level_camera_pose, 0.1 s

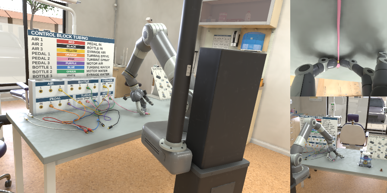R 37 436 1319, 43 90 0, 24 -11 97, 5, tips 0 -16 157, 30 117 163, 0 12 161, -30 125 156. Base. Camera 1283, 2 24 97, 100 -10 0
R509609580543590500524489597005t500500500i500500500m500500500r500500500 B500500500

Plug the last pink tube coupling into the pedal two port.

R509604579543590501522489597000t500514491i500499501m500475482r500501499
